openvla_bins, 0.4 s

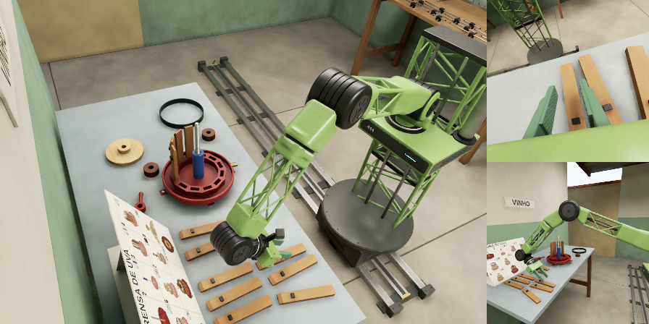R 129 267 1131, 66 23 71, 43 65 -62, 39. Base. Camera 1819, 7 -71 -70

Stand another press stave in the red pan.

130 133 135 129 129 127 95 128 128 128
